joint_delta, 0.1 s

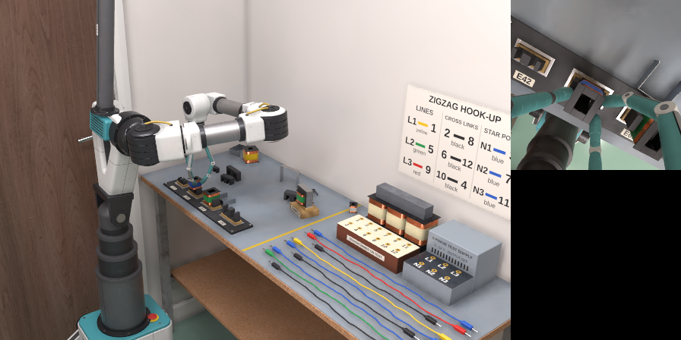R joints 102 25 -95 121 -86 85 4, 339 14 869, -2 0 -100, 4 -100 0, 33, tips 0 -39 200, 13 7 199, -13 6 199. Torso joints 269. Base. Camera -622 -1761 1837, 51 75 -42, 82 -57 0

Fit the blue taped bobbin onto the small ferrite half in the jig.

R493518500523474480509485t500509499i496493498m504494498 B500500500
